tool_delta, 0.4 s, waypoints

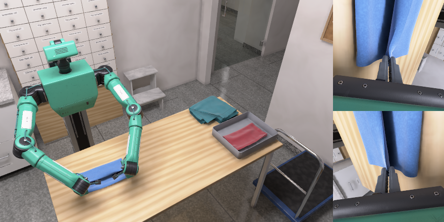R -521 1320 976, -30 74 60, 34 67 -66, 4. L -276 1320 1098, -31 73 62, -33 -69 65, 4. Base. Camera 1369, -1 62 79, 100 1 0

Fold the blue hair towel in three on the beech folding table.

R500500500500500500540 L499501501501499500540 B500500500
